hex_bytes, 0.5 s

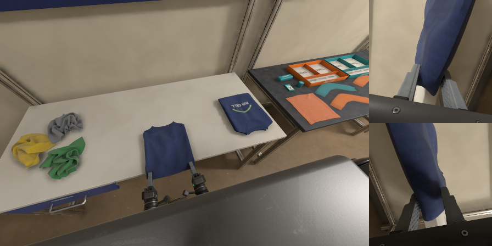R 37 783 256, -34 4 94, -1 -100 3, 34. L -189 783 195, -17 4 98, 1 100 -4, 34. Base. Head -14 54. Camera 1604, 0 81 58, 100 0 0

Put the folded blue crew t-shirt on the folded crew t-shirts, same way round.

80281C7FA800800800E3E7FF7E77EF800800800E3A800800800800800
